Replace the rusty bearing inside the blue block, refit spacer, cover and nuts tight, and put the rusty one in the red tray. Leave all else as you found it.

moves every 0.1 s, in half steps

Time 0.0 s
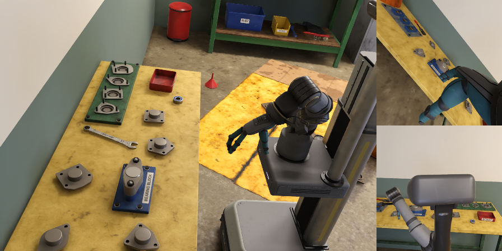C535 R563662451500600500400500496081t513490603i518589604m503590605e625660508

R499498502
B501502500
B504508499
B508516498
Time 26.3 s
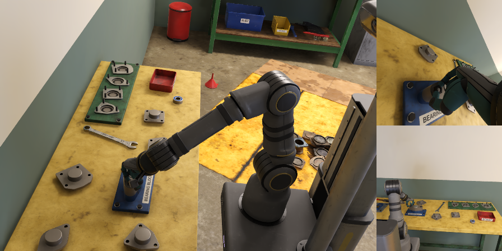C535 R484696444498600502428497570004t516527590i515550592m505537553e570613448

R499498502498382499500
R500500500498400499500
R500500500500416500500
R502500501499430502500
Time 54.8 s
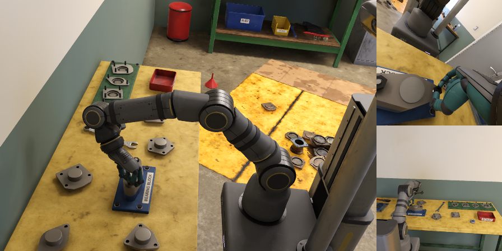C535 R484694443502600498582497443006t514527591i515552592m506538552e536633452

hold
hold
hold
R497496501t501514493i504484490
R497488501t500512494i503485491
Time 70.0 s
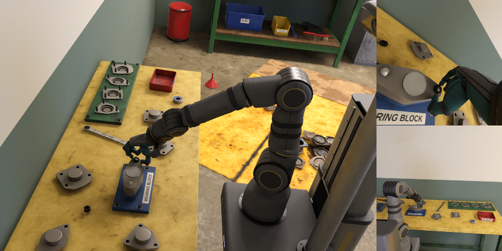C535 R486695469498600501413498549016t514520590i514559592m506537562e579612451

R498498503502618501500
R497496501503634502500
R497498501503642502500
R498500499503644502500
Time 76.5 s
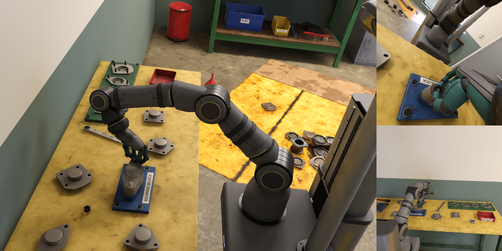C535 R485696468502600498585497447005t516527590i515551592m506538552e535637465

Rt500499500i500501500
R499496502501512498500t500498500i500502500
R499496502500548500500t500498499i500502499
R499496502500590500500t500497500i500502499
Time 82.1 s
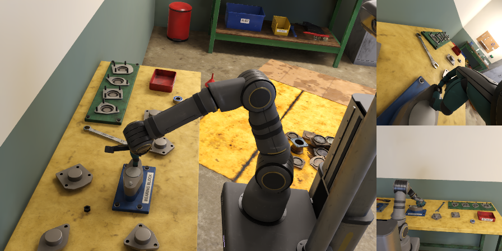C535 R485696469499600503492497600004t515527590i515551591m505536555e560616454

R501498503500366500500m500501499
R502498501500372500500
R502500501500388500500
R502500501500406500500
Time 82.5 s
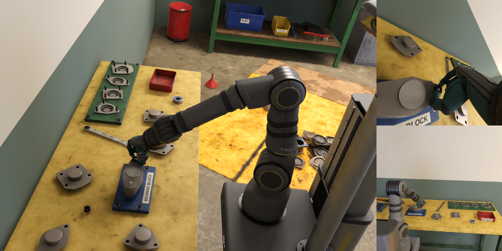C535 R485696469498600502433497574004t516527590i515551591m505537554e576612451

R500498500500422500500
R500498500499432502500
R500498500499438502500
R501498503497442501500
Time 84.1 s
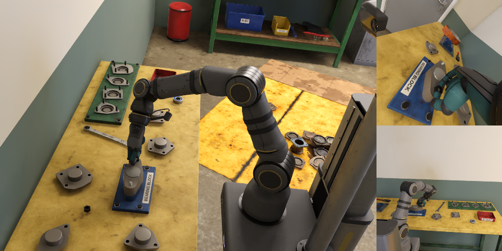C535 R485696468499600497484497401004t514527590i515551591m505538553e552622466

R500498500498364499500
R501498498498364499500
R501498498500364500500
R501498498500374500500
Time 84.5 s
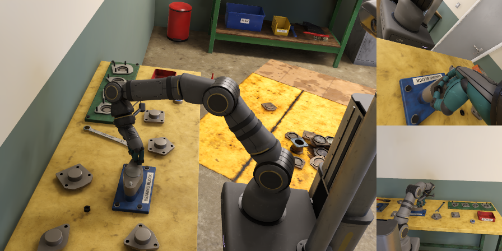C535 R485696468502600497558497419004t514527590i515551591m505538553e539633468

R500498500500412500500
hold
hold
hold
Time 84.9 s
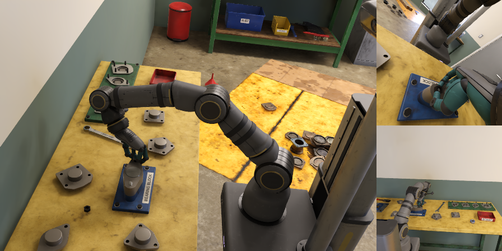C535 R485696468503600498584496446004t514527590i515551591m505538553e535637466

R500498500500500500500
hold
Rt501506497i502492496
R500496500t500499500i500499500
R499496502500502500500i500501500
R499496502500504500500t500499500i499502500
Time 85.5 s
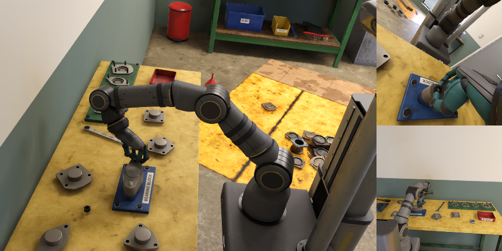C535 R485695468503600498584497446007t514526590i515552592m505538553e535637466

R499496502500532500500t500498499i500502499
R499496502500574500500t499497500i499502499
R501496503500612500500t499494500i499506499m500499504
R499496504500634500500t500496501m500500505
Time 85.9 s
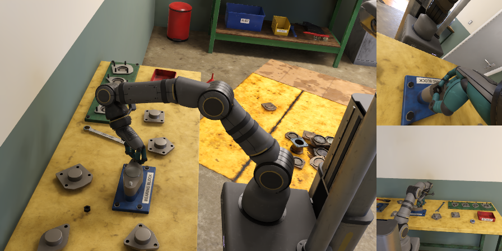C535 R485695468502600498563497423012t514522590i514556591m505538553e539634468

R499498504500640500500m500500505
R499498504500642500500i500501500m500500505
R501498503499642502500m500499504
R501498503499642502500m500499504
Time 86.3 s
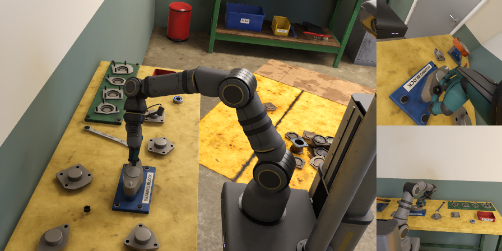C535 R484695468500600497488497401016t514520590i514559591m505537560e552622467

R502498504499642502500
R502500504498642499500
R502500504500640500500
R503502502500636500500
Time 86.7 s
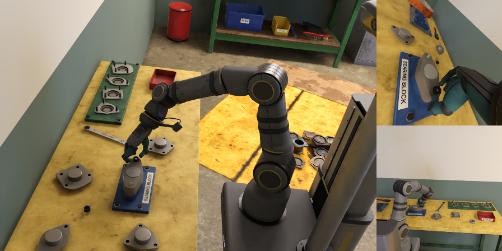C535 R485695469498600498420497440015t514520591i514559591m505536562e568614459

R503500502500622500500
R503500502500602500500
R501498503502584501500
R497498501502574501500
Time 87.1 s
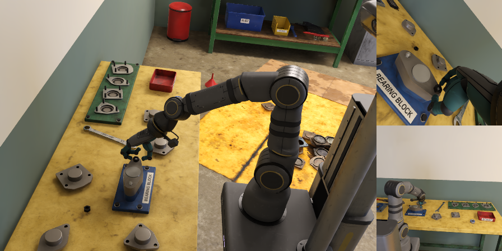C535 R486695469498600500400498494015t514520591i514559591m505536562e579612453

R498498499501568503500
R498498499499566502500
R500500500499570502500
R499498502500576500500
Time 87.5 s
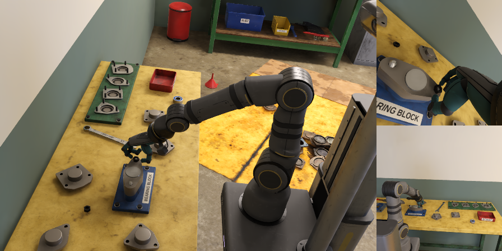C535 R486695469498600501407498536015t514520591i514559591m505536562e580612451

R498498503502592501500
R498496503502612501500
R496496502503630502500
R497496501503640502500
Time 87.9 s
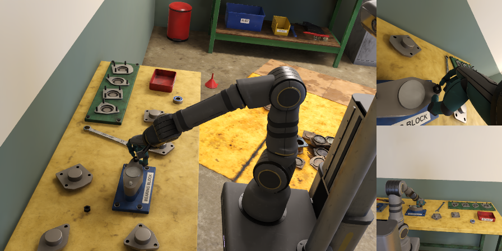C535 R486695469499600502442498581015t514520591i514559591m505536562e573613452

R498498499503642502500
R499502497502642501500
R501504498501642498500
R501504498501644498500
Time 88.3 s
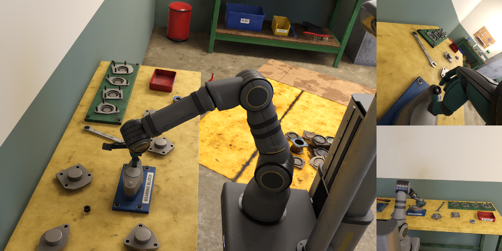C535 R485695468499600503509497600015t514520591i514559591m505536562e554619457

R501504498501642498500
R500504500501640498500
R500502500501608498500
R499500502501566498500
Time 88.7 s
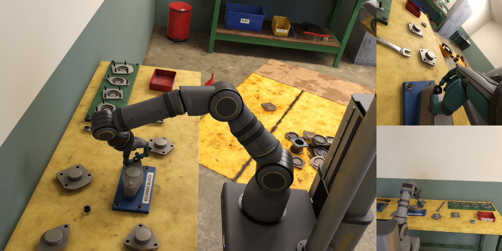C535 R486696468503600502583497556015t514520591i514559591m505536562e540630458

hold
hold
hold
Rt500501500
Rt500505500i500496501
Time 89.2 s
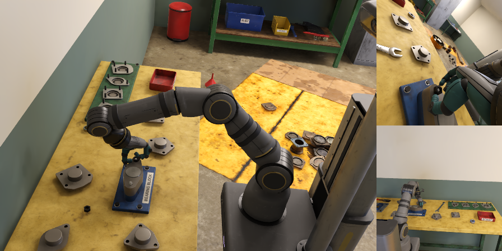C535 R486696468503600502589496546015t514520591i514559591m505536562e538632459

R500500500
Ri501495500
Ri501495500
Ri501495500
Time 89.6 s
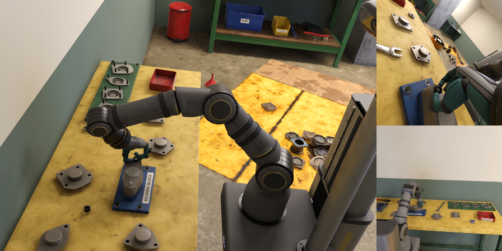C535 R485696468503600502589496546008t514524591i515554592m505536562e538632459

Rt500497500i500495500
Rt500499499i500499499
Rt501506497i501493496m500500498
Rt502513494i503488492m500500497
R499498502500498500500t502515493i503485491
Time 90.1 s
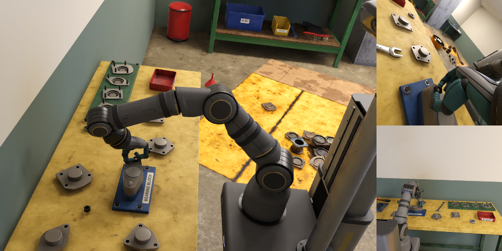C535 R486696468503600502589496546005t515526589i516550591m505537561e538632459

R499498502499468502500m500500497
R501498503499426502500t502515493i500485491
R501498503499390502500m500500497
R501498503500370500500i502485491
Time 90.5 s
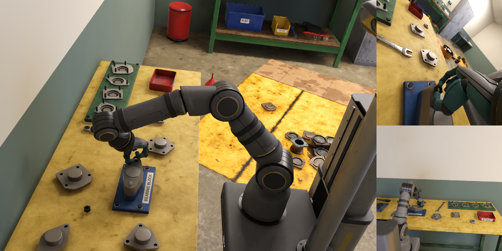C535 R486696468502600502570497571004t514527589i517550591m505537558e543627457

R501498503500364500500m500500497e592438491
R501498503500364500500
R501498503500364500500
R501498503502364501500m500501498
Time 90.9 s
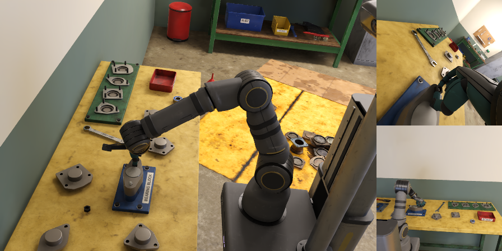C535 R486696469500600502500498600004t514527590i515550591m506537555e559617455

R501498503502364501500
R501498503502368501500
R499498502500380500500
R500498500500398500500
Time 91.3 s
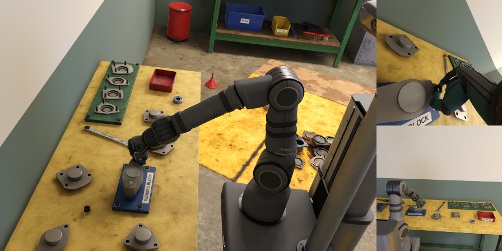C535 R485696469498600502438497578004t515527589i515550591m505538553e575612452

R500498500500416500500
R500498500499428502500
R500498500499436502500
R502498501499440502500
